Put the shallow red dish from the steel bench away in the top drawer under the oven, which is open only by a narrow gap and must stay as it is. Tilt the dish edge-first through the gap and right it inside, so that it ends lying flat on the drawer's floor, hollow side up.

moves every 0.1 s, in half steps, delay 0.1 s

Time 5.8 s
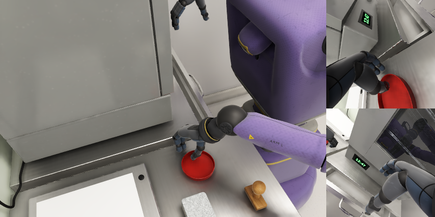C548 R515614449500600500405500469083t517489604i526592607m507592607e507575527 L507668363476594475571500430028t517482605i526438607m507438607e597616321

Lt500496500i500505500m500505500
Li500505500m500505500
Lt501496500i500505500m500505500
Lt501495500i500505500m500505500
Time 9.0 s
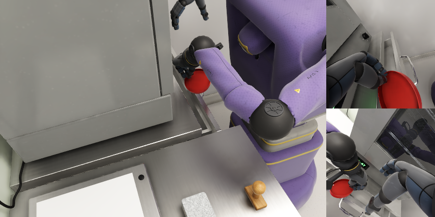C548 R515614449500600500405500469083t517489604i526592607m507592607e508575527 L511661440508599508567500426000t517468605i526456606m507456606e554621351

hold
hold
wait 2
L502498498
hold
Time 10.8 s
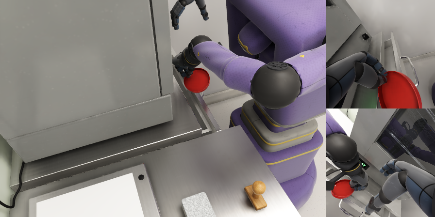C548 R515614449500600500405500469083t517489604i526592607m507592607e508575527 L511661440508599508567500426000t517469605i526456606m507456606e552597354

hold
hold
L504508501500502500500
L504518501502504498500
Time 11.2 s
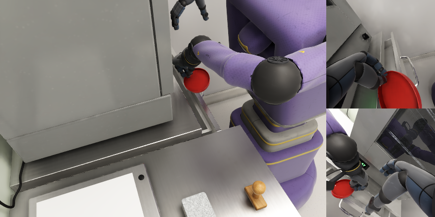C548 R515615449500600500405500469083t517489604i526592607m507592607e508575527 L511661440508599508567500426000t516468605i526456606m507456606e552595355

L504528501505508497500
L504534499503512495500
L504536501499518494500
L502534502494524491500
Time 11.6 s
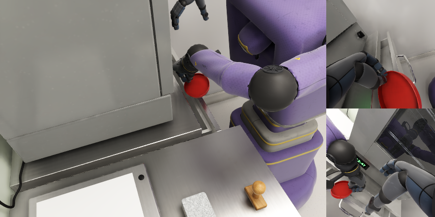C548 R515615449500600500405500469083t517489604i526592607m507592607e508575527 L511668440512599509562500421000t516468605i526456606m507456606e551600354

L502528502494530491500
L502520502496532491500
L500516500497534493500
L498512500500534498500
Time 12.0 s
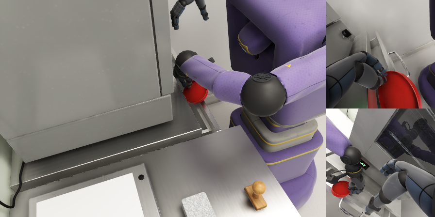C548 R515615449500600500405500469083t517489604i526592607m507592607e508575527 L511674440520598502543493410000t516468605i526456606m507456606e549608358

L496512499501534504500e493528515
L496510499500532510500t499482493i500513493
L496506497501530515500
L496504497501530516500t499481492i500514492
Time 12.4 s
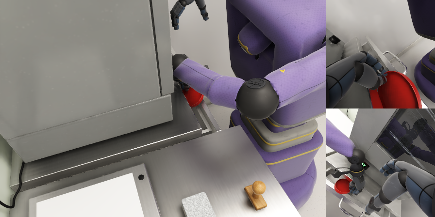C548 R515615449500600500405500469083t517489604i526592607m507592607e508575527 L510677440516599498521495402000t516469605i526456606m507456606e547614361

L495504497502528519500t500478490i500515491m500508496
L496502497502528519500t501475489i500516490m500509496
L497502495502528521500t501474488i500517489m500509495
L496504497504526521500
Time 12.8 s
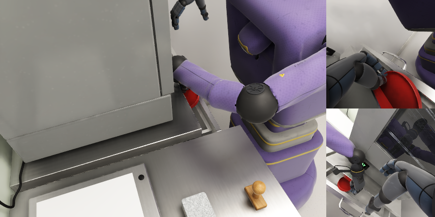C548 R515614449500600500405500469083t517489604i526592607m507592607e508575527 L508678439502600498500498400000t516469605i526456606m507456606e547617361

L502510498507522524500
L506514499507520524500
L503514496505516527500e511510486
L500512498500512531500e509500487
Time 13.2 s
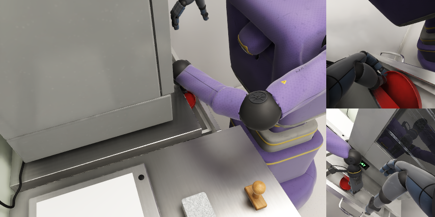C548 R515614449500600500405500469083t517489604i526592607m507592607e508575527 L507681439485599504483502401000t516468605i526457606m507457606e549621358

L496514497500504531500e509502484
L496514497506498530500e514508480
L497512495513492527500
L497508495518488524500
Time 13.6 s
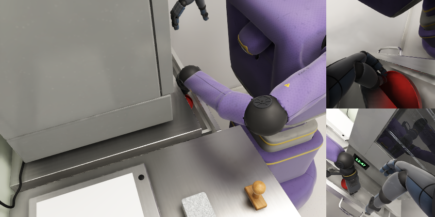C548 R515614449500600500405500469083t517489604i526592607m507592607e507575527 L506684439463593508481501402000t516468605i526457606m507456606e552621355

L495508493522486521500
L497506495522486521500
L497506495521482518500
L498506498517476516500
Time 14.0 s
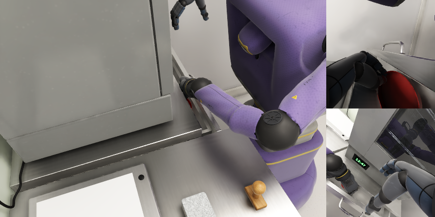C548 R515615449500600500405500469083t517489604i526592607m507592607e507575527 L505686438448584517490514402000t516468605i526457606m507456606e558627349

L500510500515474509500
L498514498511476504500
L496516497510482502500
L498514500508486500500
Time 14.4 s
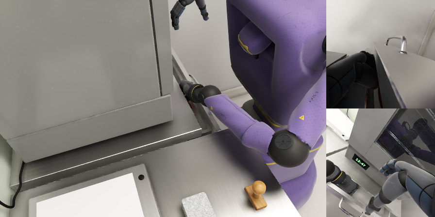C548 R515614449500600500405500469083t517489604i526592607m507592607e508575527 L504689438441579516506524403000t516468605i526457606m507456606e567644347

L500508500
hold
L502498500500500500500
hold
Lt500480492i500513492m500507497
Lt500493498i500505498m500502499
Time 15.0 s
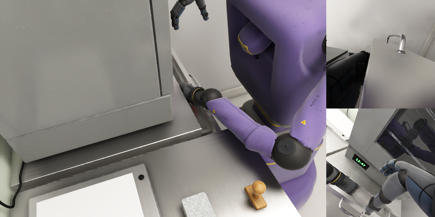C548 R515614449500600500405500469083t517489604i526592607m507592607e508575527 L504691438441579516511527404000t516468605i526457606m507457606e571649348

Lt500501500i500499500m500499500
Lt500503500i500497500m500497500
Lt500504500i500495500m500495500
Lt500510500i500486500m500489500
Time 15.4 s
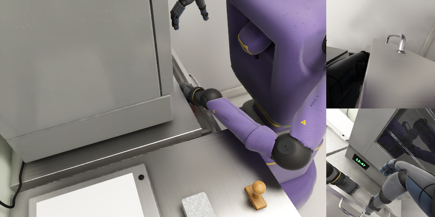C548 R515615449500600500405500469083t517489604i526592607m507592607e508575527 L504691437441579516511527404001t517471606i526455606m507455606e571649348

Lt500508500i500488500m500488500
Lt500504500i500492500m500492500
hold
Lt500498500
